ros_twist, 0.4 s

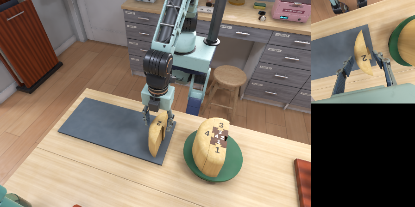R 520 59 114, 0 0 -100, -6 100 0, 72. Base. Camera 933 223 715, -62 -26 -74, -38 92 0

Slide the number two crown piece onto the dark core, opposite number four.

twist: {linear: {x: 0.000, y: 0.000, z: -0.003}, angular: {x: 0.00, y: 0.00, z: -0.02}}
gripper: {position: 0.032}
cmd_vel: {linear: {x: 0.000, y: 0.000}, angular: {z: 0.000}}
